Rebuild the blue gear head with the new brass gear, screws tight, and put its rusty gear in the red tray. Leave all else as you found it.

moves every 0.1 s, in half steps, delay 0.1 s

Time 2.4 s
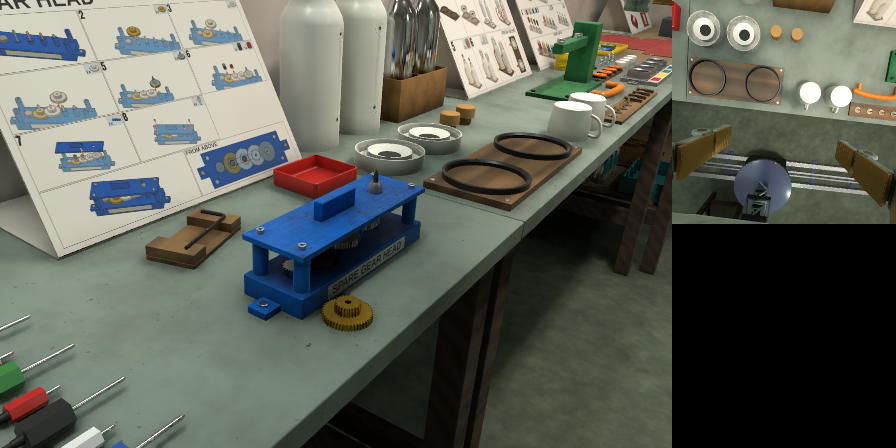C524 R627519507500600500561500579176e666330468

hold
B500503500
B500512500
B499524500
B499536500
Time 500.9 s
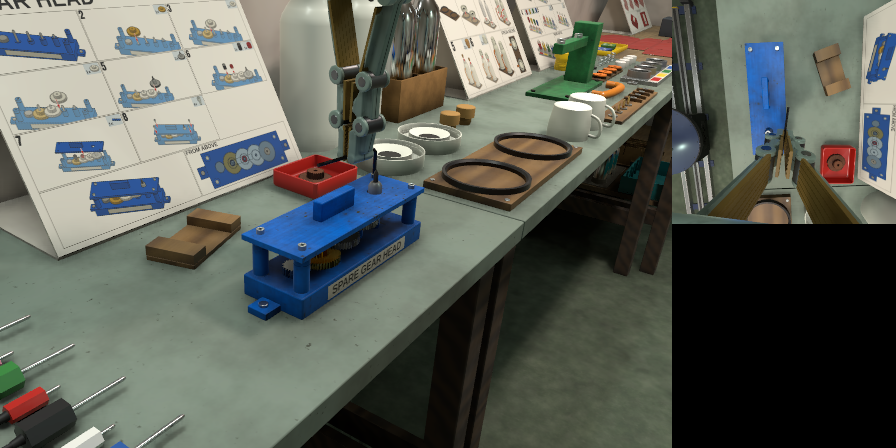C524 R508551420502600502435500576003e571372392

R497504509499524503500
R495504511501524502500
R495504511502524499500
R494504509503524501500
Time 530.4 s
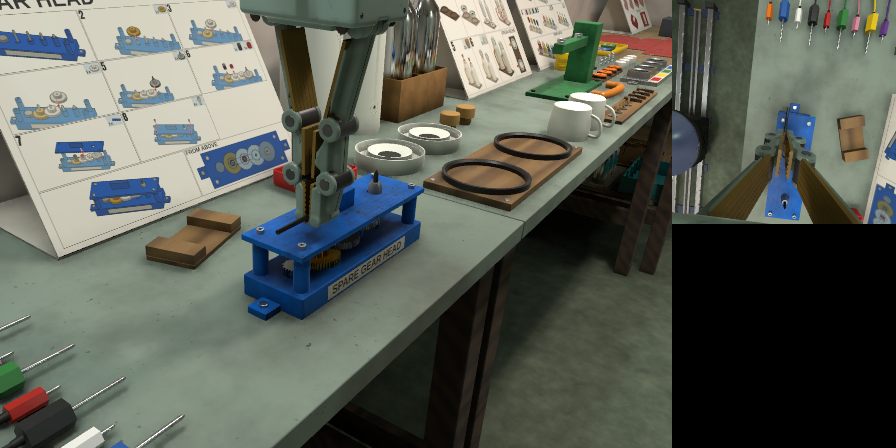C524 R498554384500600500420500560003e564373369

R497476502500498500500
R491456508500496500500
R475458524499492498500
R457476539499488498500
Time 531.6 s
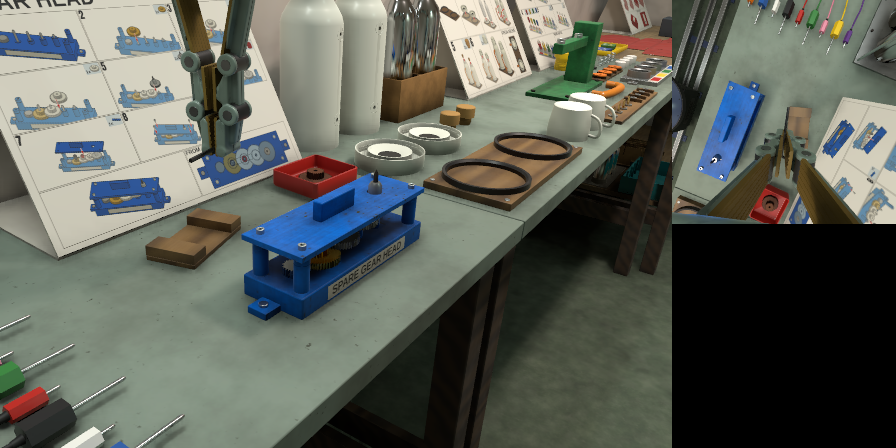C524 R469548410502600498406503534003e557395383

R491566508
R497564502
R500554500
R500538500
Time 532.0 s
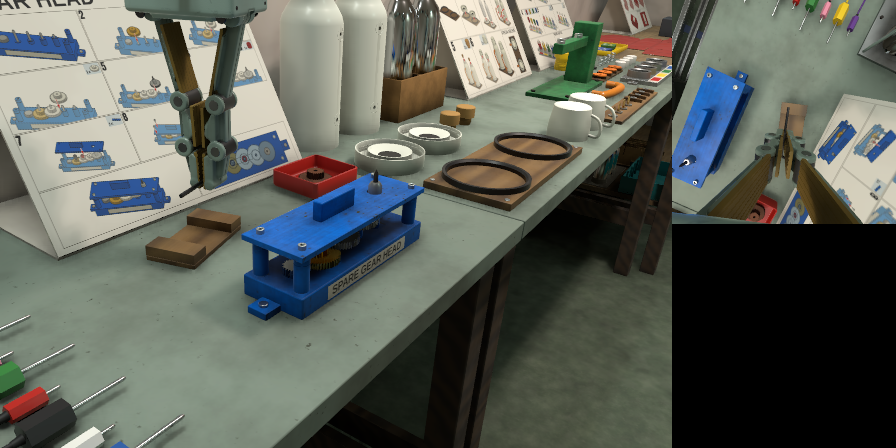C524 R467561412501600499406501533003e554404384

R502518499
hold
hold
hold
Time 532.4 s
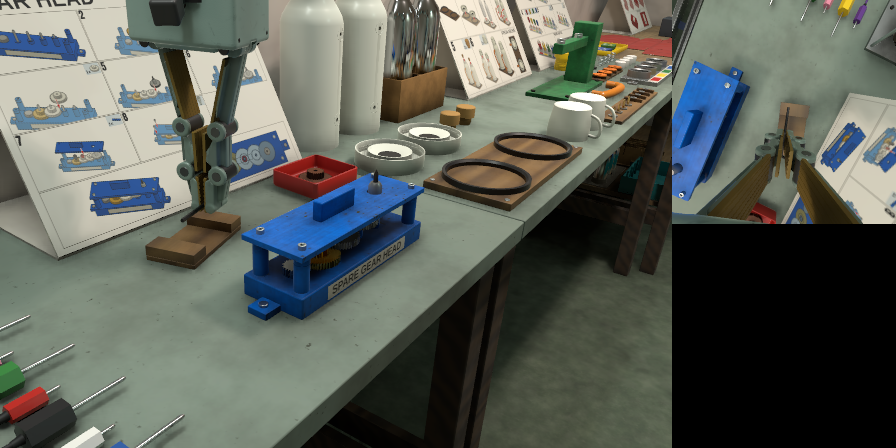C524 R467564412500600500406500533003e554405384

R501518502
R501532502
R500536500
R500522500
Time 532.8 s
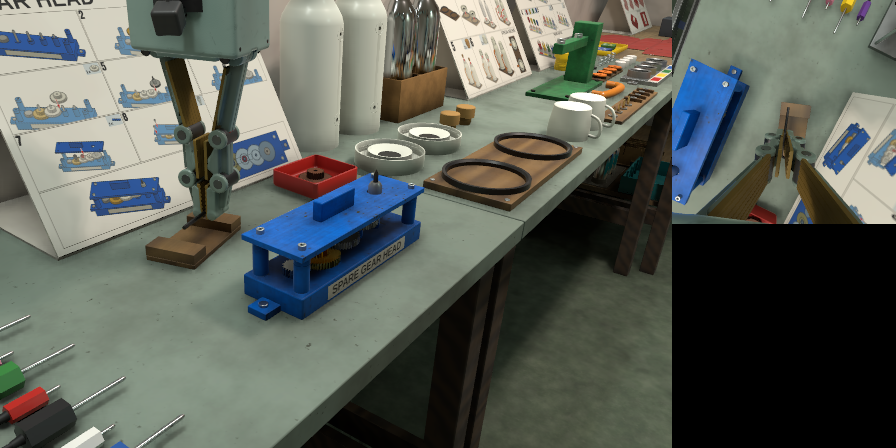C524 R467569412501600500406501533003e553409385

R500516500
R500514500501500502512
R500508500
hold
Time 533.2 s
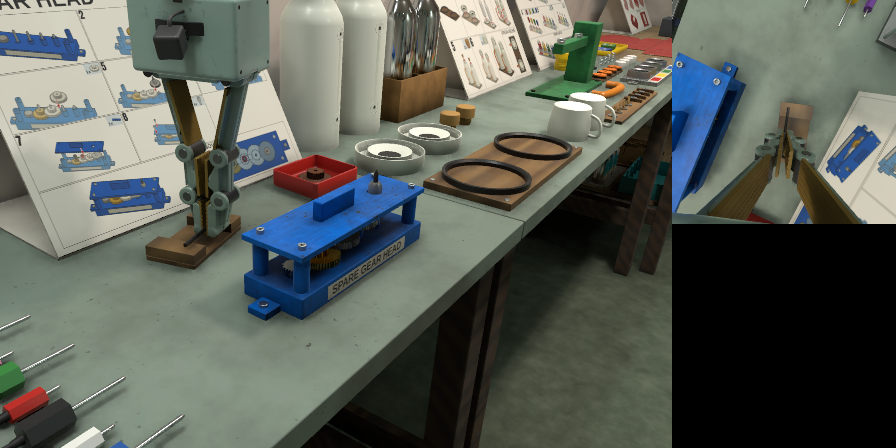C524 R467572412500600500406500533011e553411385

R500500500
hold
hold
R500476500
R500450500
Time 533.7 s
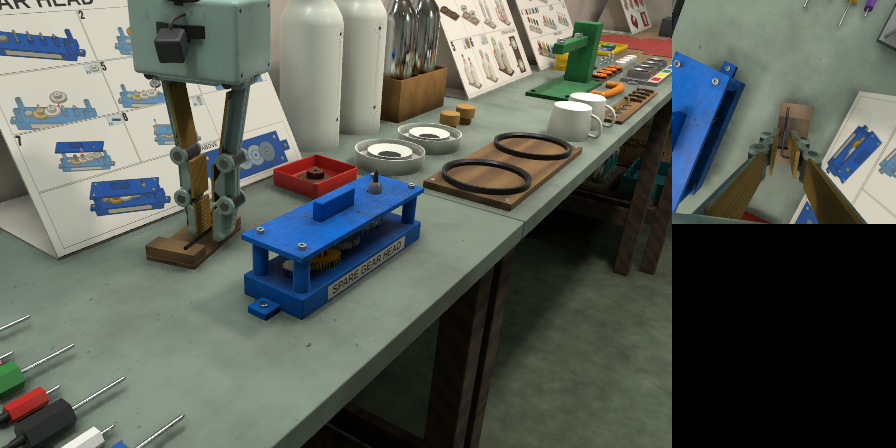C524 R467572412500600500406500533018e553409385

R502424499
R505416497499500498540
R515412490499500498540
R525410483499500498540
